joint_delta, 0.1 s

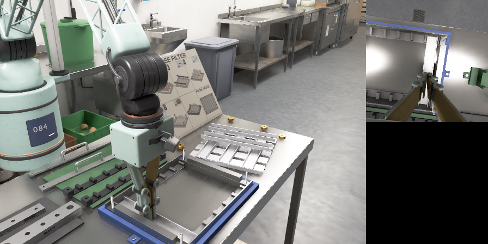R joints 12 51 87 0 42 -12, 896 -179 899, 0 0 -100, 1 -100 0, 0. Torso joints 153. Base. Camera 1357 -640 1422, -56 73 -41, 79 61 0

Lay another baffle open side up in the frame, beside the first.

R500495500500505500500 B500500500
